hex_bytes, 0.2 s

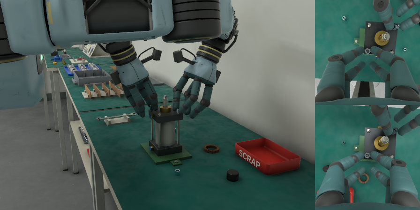R 69 237 738, -39 90 -17, -42 -1 91, 11, tips 18 -14 131, 19 13 131, -19 13 131, -19 -13 131. L -32 236 752, 33 93 15, 42 0 -91, 11, tips 19 13 131, 19 -14 131, -19 -12 131, -19 12 131. Base. Camera 359, 0 29 96, 100 1 0

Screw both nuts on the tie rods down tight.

8018058007F97FF7E9FFF8008227FB8007D37F18007DF7F28008227F27F88088057F580880CFFF8007CC7F18008417EB80083A7E38007C47E9800800800
